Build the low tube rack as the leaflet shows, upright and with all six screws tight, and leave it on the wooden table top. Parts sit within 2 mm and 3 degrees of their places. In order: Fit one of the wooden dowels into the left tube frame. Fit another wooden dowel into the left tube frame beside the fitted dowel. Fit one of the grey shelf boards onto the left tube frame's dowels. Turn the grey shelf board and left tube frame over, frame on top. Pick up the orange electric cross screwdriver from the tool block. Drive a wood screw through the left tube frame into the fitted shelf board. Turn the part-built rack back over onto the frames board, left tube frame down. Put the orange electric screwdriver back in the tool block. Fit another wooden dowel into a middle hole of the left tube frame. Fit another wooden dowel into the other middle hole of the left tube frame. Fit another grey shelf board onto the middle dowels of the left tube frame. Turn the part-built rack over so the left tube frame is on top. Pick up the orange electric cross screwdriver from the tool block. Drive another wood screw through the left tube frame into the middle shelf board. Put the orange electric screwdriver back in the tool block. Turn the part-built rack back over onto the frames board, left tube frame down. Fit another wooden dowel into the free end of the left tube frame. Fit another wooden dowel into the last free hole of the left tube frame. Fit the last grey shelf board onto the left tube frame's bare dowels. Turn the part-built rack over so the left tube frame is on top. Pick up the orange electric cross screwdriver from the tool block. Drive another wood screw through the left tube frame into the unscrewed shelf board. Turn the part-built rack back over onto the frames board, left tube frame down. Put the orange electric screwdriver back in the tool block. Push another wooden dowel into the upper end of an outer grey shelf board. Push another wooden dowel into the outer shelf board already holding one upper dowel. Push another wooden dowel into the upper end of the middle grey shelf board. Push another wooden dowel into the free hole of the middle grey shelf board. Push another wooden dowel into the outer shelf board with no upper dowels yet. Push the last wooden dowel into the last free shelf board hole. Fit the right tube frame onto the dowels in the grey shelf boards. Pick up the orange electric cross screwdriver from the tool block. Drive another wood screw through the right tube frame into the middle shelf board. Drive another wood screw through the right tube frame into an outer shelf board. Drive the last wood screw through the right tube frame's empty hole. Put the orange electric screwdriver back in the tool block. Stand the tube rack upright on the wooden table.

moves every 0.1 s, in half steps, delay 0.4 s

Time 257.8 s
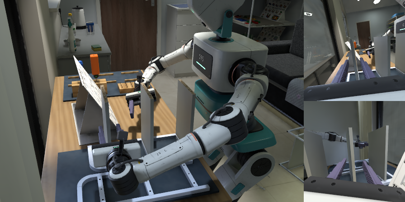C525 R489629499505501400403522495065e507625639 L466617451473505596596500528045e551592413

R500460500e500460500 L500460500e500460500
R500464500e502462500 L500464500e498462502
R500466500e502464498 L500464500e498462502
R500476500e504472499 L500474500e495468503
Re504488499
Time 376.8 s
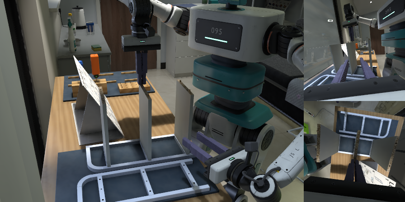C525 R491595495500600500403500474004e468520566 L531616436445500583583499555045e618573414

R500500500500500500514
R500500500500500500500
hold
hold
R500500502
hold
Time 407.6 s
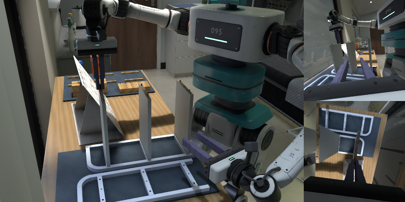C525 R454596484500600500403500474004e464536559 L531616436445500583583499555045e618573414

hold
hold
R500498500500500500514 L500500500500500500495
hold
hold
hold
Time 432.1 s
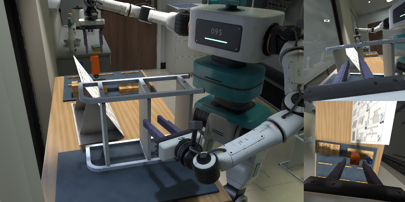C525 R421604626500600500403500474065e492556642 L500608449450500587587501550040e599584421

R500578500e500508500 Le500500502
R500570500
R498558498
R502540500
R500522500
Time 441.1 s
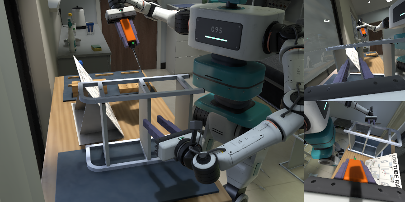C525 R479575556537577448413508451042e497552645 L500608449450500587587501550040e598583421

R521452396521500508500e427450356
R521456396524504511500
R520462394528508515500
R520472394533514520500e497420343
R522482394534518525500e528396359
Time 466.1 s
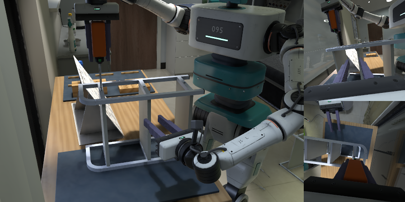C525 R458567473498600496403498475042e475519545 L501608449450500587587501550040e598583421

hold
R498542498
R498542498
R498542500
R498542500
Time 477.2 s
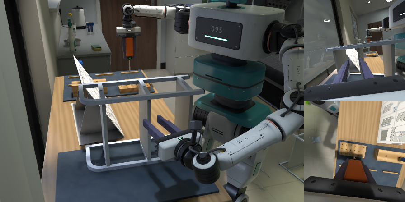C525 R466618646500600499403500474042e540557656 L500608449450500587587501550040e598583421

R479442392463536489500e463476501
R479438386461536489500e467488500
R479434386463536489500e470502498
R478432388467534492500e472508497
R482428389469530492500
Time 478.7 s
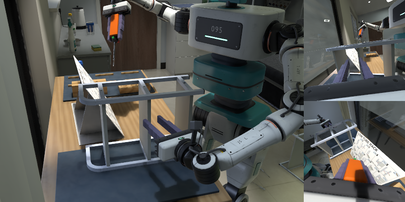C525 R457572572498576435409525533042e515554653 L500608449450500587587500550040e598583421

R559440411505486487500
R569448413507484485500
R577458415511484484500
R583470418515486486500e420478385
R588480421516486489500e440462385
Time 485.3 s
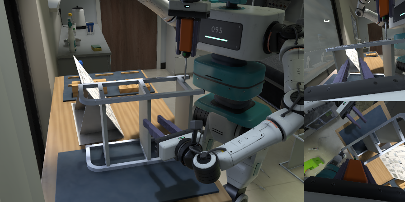C525 R530567492498600498409499542042e479514545 L500608449450500587587501550040e598583421

R498534498
hold
hold
hold
R498532500
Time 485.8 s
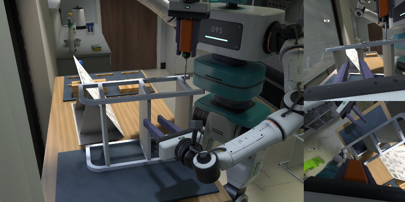C525 R530568492498600498409500542042e478514545 L500608449450500587587501550040e598583421

R498532500
R498534498
hold
hold
hold
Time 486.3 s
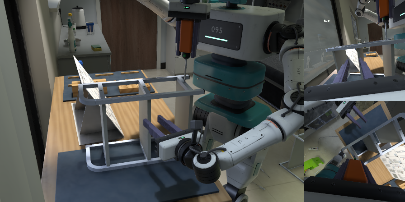C525 R530568492498600498409500542042e478514545 L501608449450500587587501550040e598583421

R498532500
R498534500
hold
hold
R498532498
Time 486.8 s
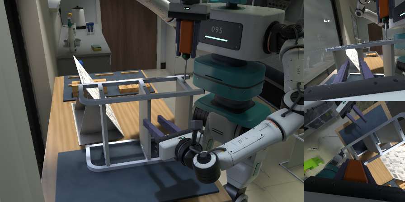C525 R530568492499600498409499542042e478515545 L500608449450500587587501550040e598583421

R498534498
hold
hold
R498534498
hold
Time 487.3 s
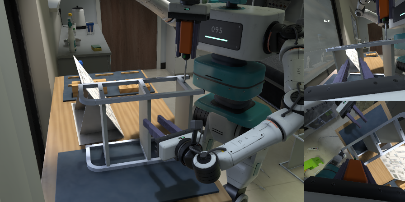C525 R530569492499600498409499542042e478515545 L500608449450500587587501550040e598583421

hold
R498534498
hold
R498534498
hold
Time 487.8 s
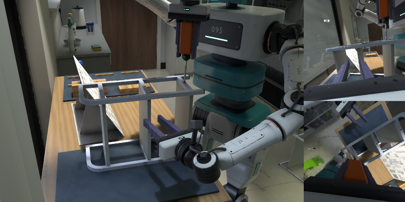C525 R530569492498600498409499542042e478515545 L501608449450500587587501550040e598583421

R498534498
hold
hold
R498534498
hold
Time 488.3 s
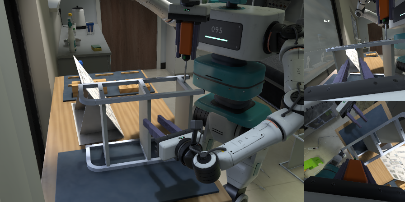C525 R530570492498600498409499542042e478515545 L501608449450500587587501550040e598583421

hold
R498528500
R498520500
R498504500
R498486500
R495468505500502498500
R489454514499498496500
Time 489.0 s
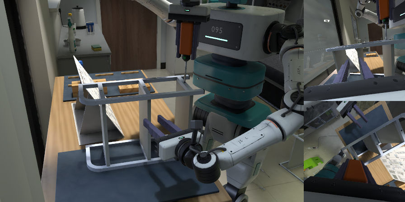C525 R530570492498600498409499541042e478515545 L500608449450500587587501550040e598583421

R474462532500498488500
R454478550499500482500
R435498565497502481500
R423510575495504483500
R418518578494506491500
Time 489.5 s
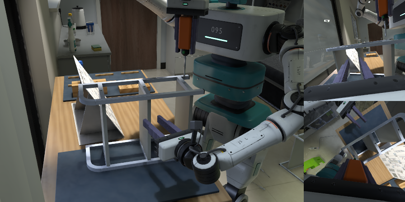C525 R528564493501600498409501542042e478514547 L500608448450500587587501550040e598583421

R417522576492508499500
R417526576491508502500
R416528578491506506500e503550625
R418530580492504511500e516546619
R422532581492502511500e529548615
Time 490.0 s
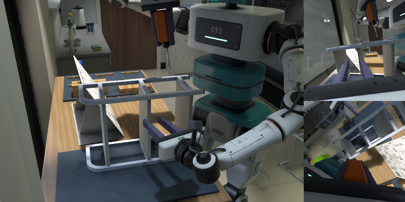C525 R510564511516598493412517544042e464526574 L500608449450500587587501550040e598583421

R425534584494498511500
R427536586494494511500
R431538587494488509500
R434538589497486507500
R438540592499484508500
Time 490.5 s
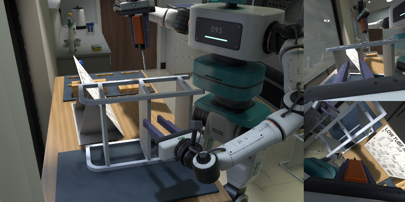C525 R488572532510598482413517547042e466541609 L500608449450500587587501550040e598583421

R442542593499480506500
R443542595501476504500e566524549
R443542595503476505500e552522536
R444544593503474505500
R443544595506474503500
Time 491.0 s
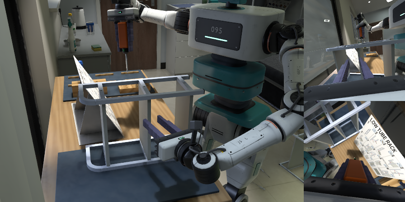C525 R469583557504597478408512536042e484553635 L500608449450500587587501550040e598583421

R443544595506474503500
R443546595507472503500
R442548595509474504500e502502500
R440548593511474506500e494502497
R436546590511476508500e494498497
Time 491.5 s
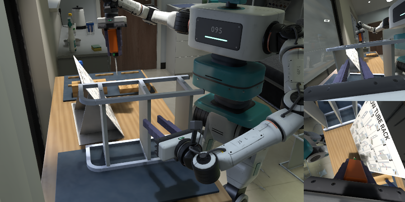C525 R453595583507598480401509513042e498558646 L500608449450500587587501550040e598583421

R434546589511478508500e489496494
R435544586513480508500e483496491
R439540576512484510500
R451530556508488510500
R467518535507492507500
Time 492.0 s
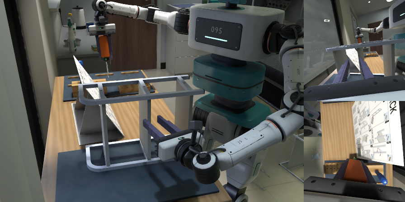C525 R438609610507599489401506489042e500558647 L500608449450500586586501550040e598583421

R481506515
hold
hold
hold
hold
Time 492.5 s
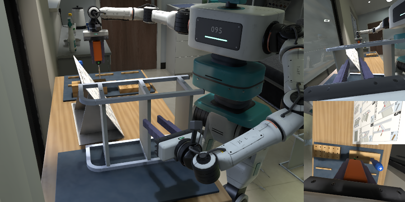C525 R424619628502600497403501476042e497556645 L500608449450500587587501550040e598583421

hold
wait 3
R497500495
R493502493500498500500
R490504490500496500500
R488506490
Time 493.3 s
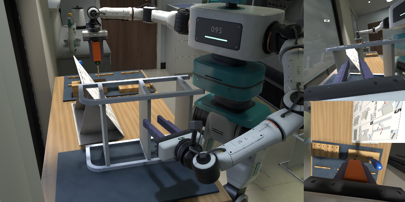C525 R423619628501600498403500476042e496556645 L500608449450500587587501550040e598583421

R491510492502498500500
R495516495
R498526498
R502534500
R502542500
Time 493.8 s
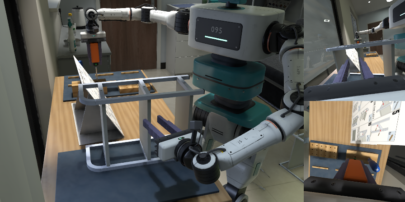C525 R421621626501600498403500474042e494556643 L500608449450500587587501550040e598583421

R500546500
R500540500
R500532500
R500520498
R500510498
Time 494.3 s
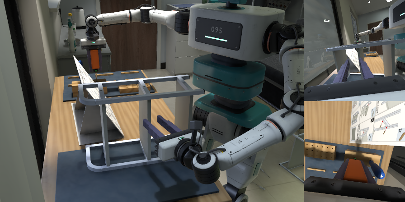C525 R420631626501600499404500474042e493556643 L500608449450500587587501550040e598583421

hold
hold
hold
hold
hold
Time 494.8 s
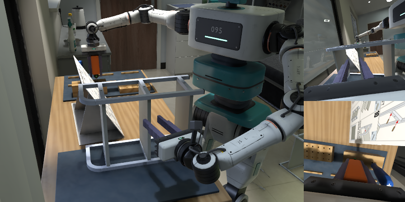C525 R420638626501600499404500474042e492556642 L500608449450500587587501550040e598583421

R502500500498500500516
Re504506501
hold
R500500500
R500496500 L502494500496500499500
R500490500 L506484503489502496500
R500478500 L509468508479506492500
R500460500 L512452512465508489500
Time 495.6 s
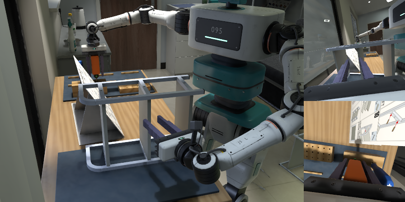C525 R420638626501600498404500474058e492556642 L500608449450500587587501550040e598583421

R500440502 L512444521456508486500
R500422502 L509438526450506485500
R500412500 L504440531446506482500
R500408500e495502495 L497444536447504480500
R500412500495502503500e496508497 L488450543447504480500
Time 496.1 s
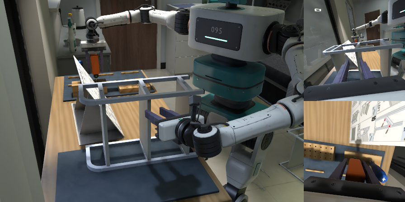C525 R420631626501600498404500474058e493556643 L502600451454521586589505546040e602574417

R504420499484506507500 L483456548447504480500
R510434502473512511500 L482464552449504478500
R515446505462518517500 L480472551450506476500
R520454514459524525500 L478484551450506476500
R526458525462532528500 L479500555450506476500
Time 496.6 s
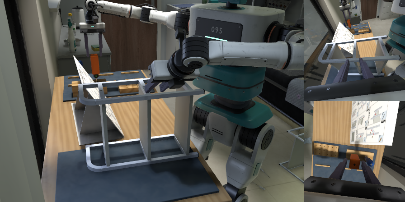C525 R420606626498600495403497475058e493556643 L501584461466568565592510538040e601545415

R534462545473536525500e589546527 L482512552451508477500
R540470567488538522500e592542519 L483522546455506479500
R545484586506534513500e577526512 L487526538462504485500
R548500603524522500500e551496510 L491522527474504489500
R546514604534504484500 L495514513485502495500
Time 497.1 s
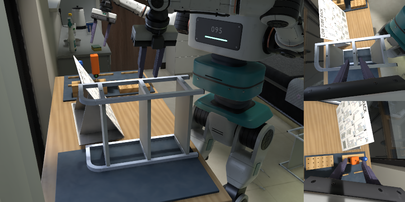C525 R426592630473590466404472502058e510563651 L496580475488596526596505529040e579520433

R543524596536488470500e502432509
R540526581532478461500e485408505 L500502500500500500500
R534524567524474458500e464408495 L500500500
R525520550515476462500e453422489
R517514530509484473500e461448489
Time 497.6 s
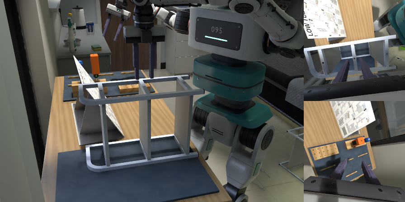C525 R439591656466593487406468515058e527566654 L493586483499600499597501525040e563514454

R511506516507492485500e481468492
R505502507503496494500
hold
hold
hold
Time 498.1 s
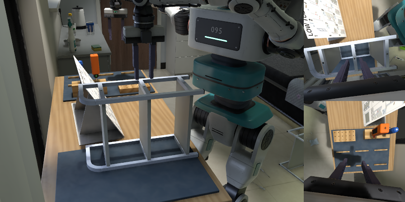C525 R446597670499600499400499493058e519545653 L493586483499600500597501525040e563514454

hold
L500510500
L500520500
L500532500500500498500
L500542500
L500550502
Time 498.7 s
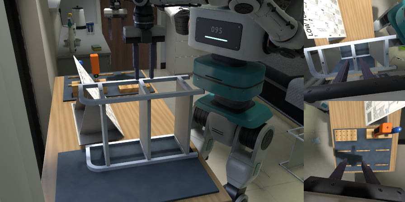C525 R446597671500600500400500491058e518543653 L493586483499600500597501525040e563514454

L500554500
L500556500
L500560500
L500564500
L500562500
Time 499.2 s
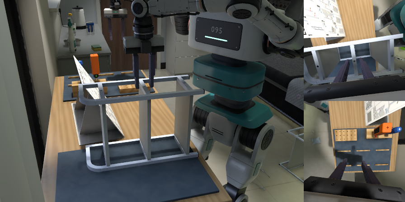C525 R446597671500600500400500491058e518543653 L493595483500600500597500525040e561518453

L500550500
L500534500
L500518500
hold
hold
